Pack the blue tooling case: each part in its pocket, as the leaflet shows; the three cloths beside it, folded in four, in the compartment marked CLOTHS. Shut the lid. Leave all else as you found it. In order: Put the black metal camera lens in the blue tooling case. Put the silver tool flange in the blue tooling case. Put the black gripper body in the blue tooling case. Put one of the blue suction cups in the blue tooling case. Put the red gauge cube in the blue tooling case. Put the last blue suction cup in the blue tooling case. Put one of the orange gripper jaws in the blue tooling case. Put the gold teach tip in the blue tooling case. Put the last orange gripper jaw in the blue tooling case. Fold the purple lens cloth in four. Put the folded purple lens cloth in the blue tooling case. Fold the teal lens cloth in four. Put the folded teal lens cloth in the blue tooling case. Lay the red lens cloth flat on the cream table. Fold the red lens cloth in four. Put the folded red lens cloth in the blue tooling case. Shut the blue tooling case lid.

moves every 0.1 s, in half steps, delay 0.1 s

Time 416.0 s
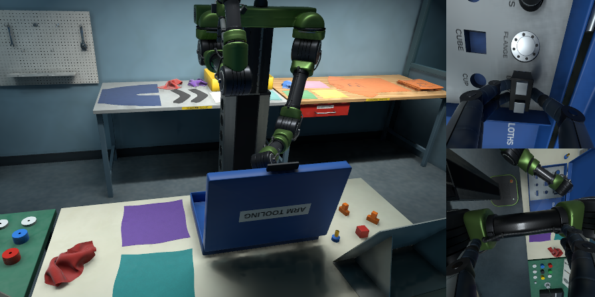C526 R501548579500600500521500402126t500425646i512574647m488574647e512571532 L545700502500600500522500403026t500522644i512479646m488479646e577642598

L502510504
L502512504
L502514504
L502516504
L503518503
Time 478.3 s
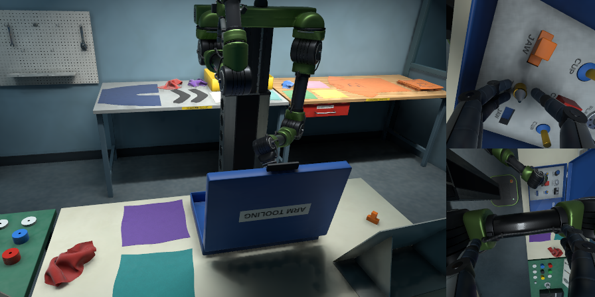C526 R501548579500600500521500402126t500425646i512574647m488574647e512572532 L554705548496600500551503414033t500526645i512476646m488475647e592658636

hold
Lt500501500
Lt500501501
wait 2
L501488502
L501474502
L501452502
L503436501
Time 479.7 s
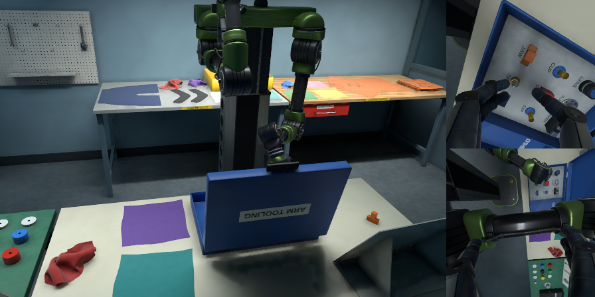C526 R501548579500600500521500402126t500425646i512574647m488574647e512572532 L560689546495600500559503419036t500527646i512474646m488474647e592657634

L608494478501456497500
L611498479501456497500
L609498480501456497500
L611498479501456497500
L608498478501454497500
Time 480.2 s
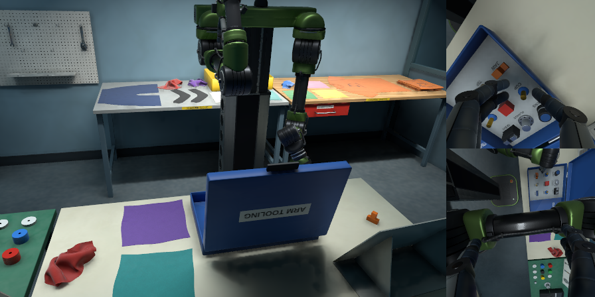C526 R501548579500600500521500402126t500425646i512574647m488574647e512572532 L583688541496600500581503441036t500527646i512474646m488474647e594657631

L610500477501454497500
L610498477501454497500
L611498479500456496500
L608498478500456496500
L608498478501456497500
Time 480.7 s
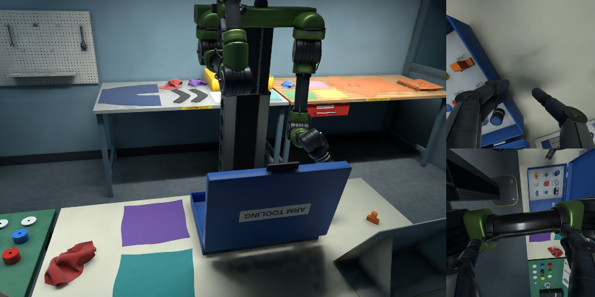C526 R501548579500600500521500402126t500425646i512574647m488574647e512572532 L607688536497600499596502471036t500527646i512474646m488474647e597656625

L608498478501454497500
L610498477501454497500
L608498478501456497500
L608498478501456497500
L608498478501456497500
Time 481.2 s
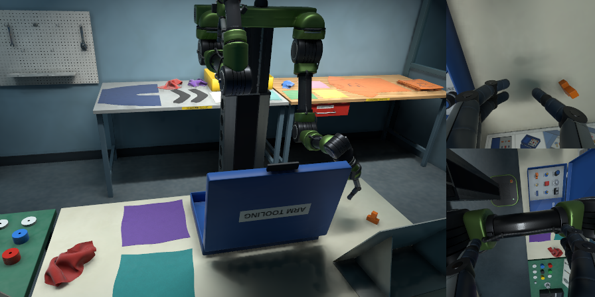C526 R501548579500600500521500402126t500425646i512574647m488574647e512571532 L630688531498600500600502504036t500527646i512474646m488474647e602653615

L603502480501454497500
L597508483499454498500
L588514487499456498500
L579518491499456498500
L567520492499460498500
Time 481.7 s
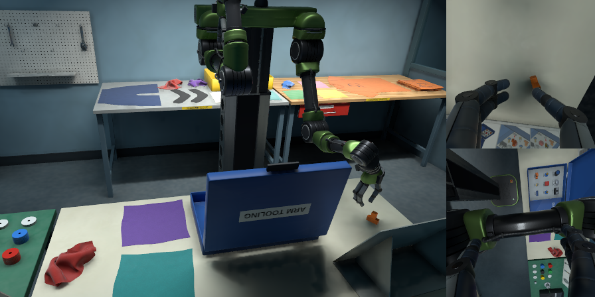C526 R502548579500600500521500402126t500425646i512574647m488574647e512571532 L651690526499600500593501537036t500527646i512474646m488474647e610647603

L555518495499466498500
L540514495499474498500
L526510499500482500500
L513504501500490500500
hold
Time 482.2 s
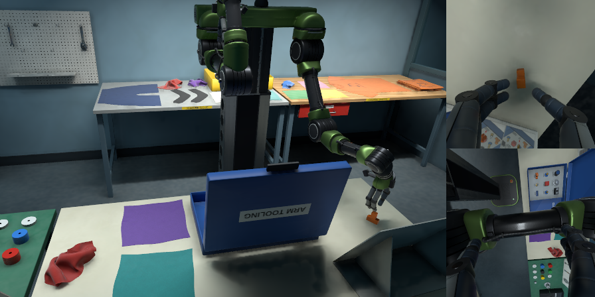C526 R502547579500600500521500402126t500425646i512574647m488574647e512571532 L661693525500600500583500556036t500527646i512474646m488474647e617643597

L501498502
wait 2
L499502503500496500500
L500508500500492500500
L500516500500484500500
L500524500500480500500
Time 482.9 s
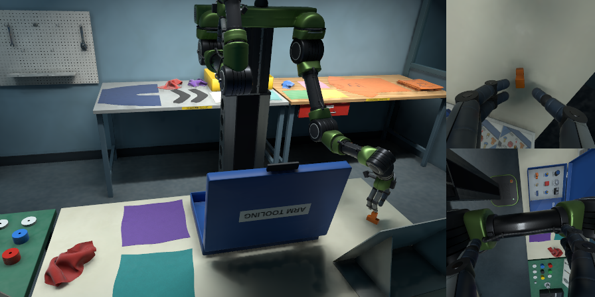C526 R502547579500600500521500402126t500425646i512574647m488574647e512571532 L661694525500600500581500559036t500527646i512474646m488474647e617642596

L499536503500478500500
L499542503500482500500
L499542503
L499534503
L499522503
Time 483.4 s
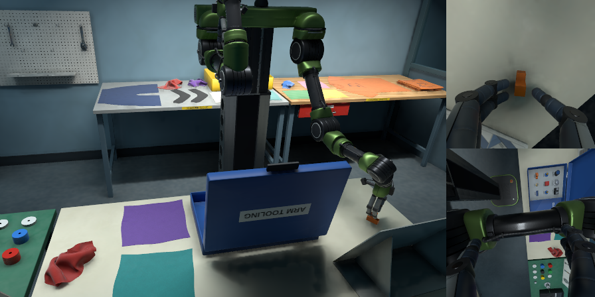C526 R502547579500600500521500402126t500425646i512574647m488574647e512571532 L661702525500600500573500568036t500527646i512474646m488474647e618640594

hold
hold
hold
Lt500495500i500504501m500505500
Lt500494500i500505501m500506500
Lt500494500i500505500m500506500
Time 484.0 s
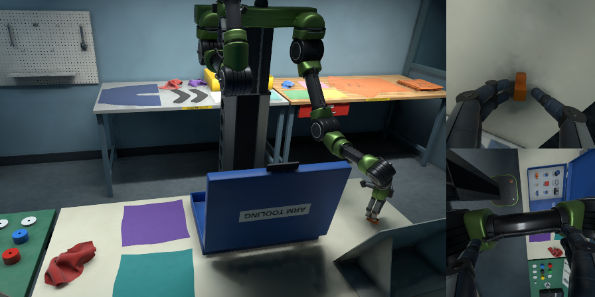C526 R502547579500600500521500402126t500425646i512574647m488574647e512571532 L661704525500600500573500568032t500525646i512476647m488476647e618640594

Lt500494500i500506500m500506500
Lt500494500i500506500m500506500
Lt500494500i500506500m500506500
Lt500494500i500506500m500506500
Lt500499499i500507499m500501499
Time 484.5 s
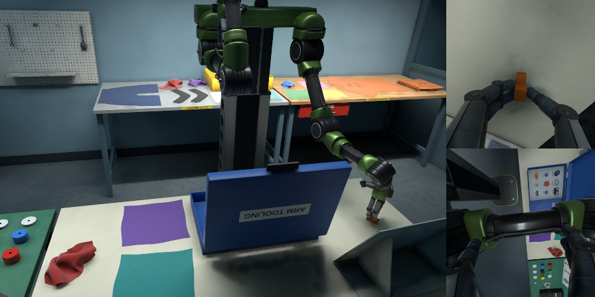C526 R502547579500600500521500402126t500425646i512574647m488574647e512571532 L661704525500600500573500568016t500516646i512483647m488484647e618640594

Lt500495498i500505498m500504498
Lt500490496i500507497m500508497
Lt500485494i500509496m500511496
hold
Li500510496
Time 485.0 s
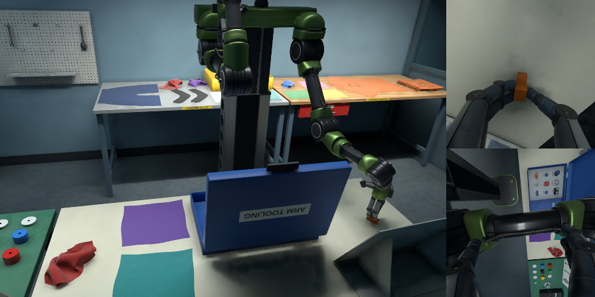C526 R502548579500600500521500402126t500425646i512574647m488574647e512571532 L661705525500600500573500568012t500515645i512485647m488485647e618640594

hold
hold
L499486503
L499472503500502500500
L495452502500510500500
L491440504500520500500
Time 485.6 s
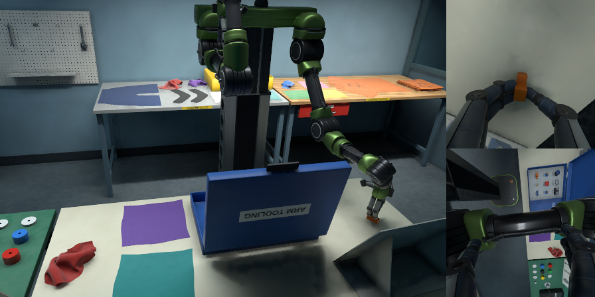C526 R502547579500600500521500402126t500425646i512574647m488574647e512571532 L661703525500600500573500568012t500514645i512485647m488485647e618640594

L483430506500530500500
L477428508500538500500
L465434509500544500500
L452444510499546498500
L431462513500546500500
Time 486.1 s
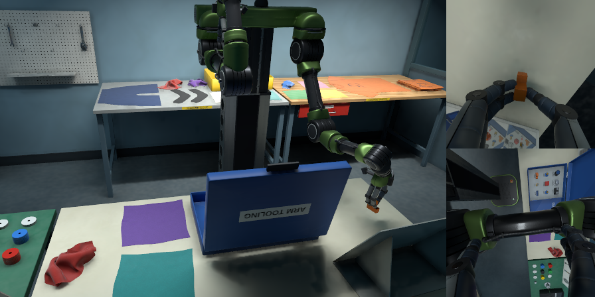C526 R502547579500600500521500402126t500425646i512574647m488574647e512571532 L658689526500600500586500551012t500514645i512485647m488485647e615644598

L414476514500546500500
L400488516500546500500
L392496518500546500500
L390498518500546500500
L388500519501546502500
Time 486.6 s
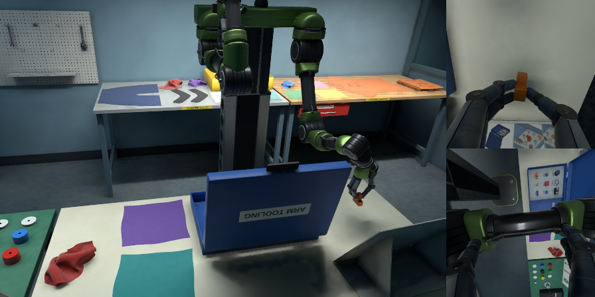C526 R502548579500600500521500402126t500425646i512574647m488574647e512571532 L640684528500600500598500519012t500514645i512485647m488485647e606650608

L388500519501546502500
L388500519499546503500
L389498517499546503500
L389498517499546503500
L389498517500546500500
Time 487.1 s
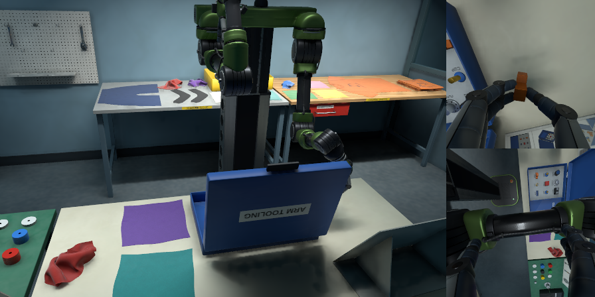C526 R501548579500600500521500402126t500425646i512574647m488574647e512571532 L616684532500600500599500485012t500514645i512485647m488485647e599654617

L388500519500546500500
L388500519501544502500
L390498518499544503500
L390500518499546503500
L390498518499546503500
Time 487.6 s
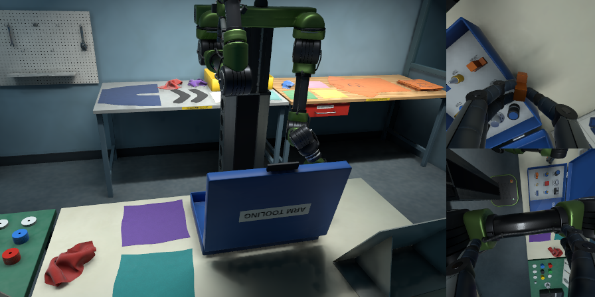C526 R501548579500600500521500402126t500425646i512574647m488574647e512571532 L593684535500600500589500454012t500514645i512485647m488485647e594656624

L388498519501546502500
L388500519501546502500
L387500517501546502500
L390500518499546503500
L390498518499546503500
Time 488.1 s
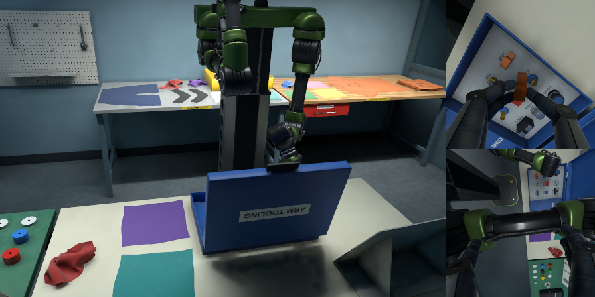C526 R501548579500600500521500402126t500425646i512574647m488574647e512572532 L569684539499600501568501427012t500514645i512485647m488485647e590656627

L390498518499546503500
L389500517499546503500
L394506517501544502500
L408522515501538502500
L430540514501530502500
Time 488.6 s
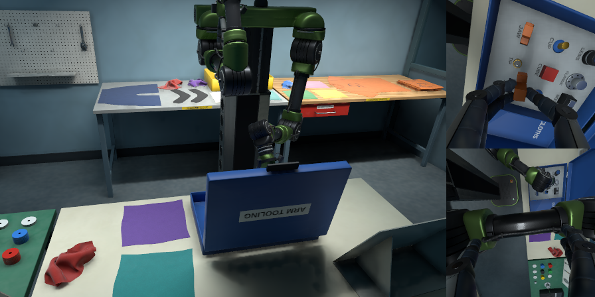C526 R501548579500600500521500402126t500425646i512574647m488574647e512572532 L545685542499600501540501408012t500514645i512485647m488485647e585655626

L458552508499518503500
L478556505
L494550505
L500540504
L502526504
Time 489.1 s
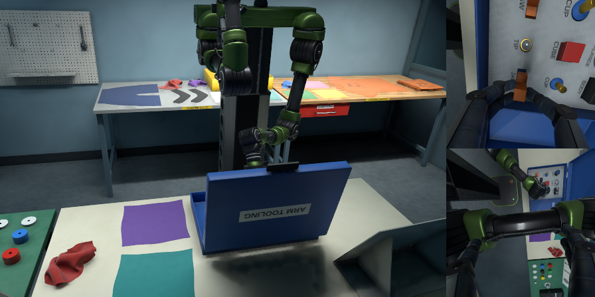C526 R501548579500600500521500402126t500425646i512574647m488574647e512572532 L535695543498600501527502404012t500514645i512485647m488485647e584655627

hold
hold
hold
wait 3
L503498501t500488495i500511495
hold
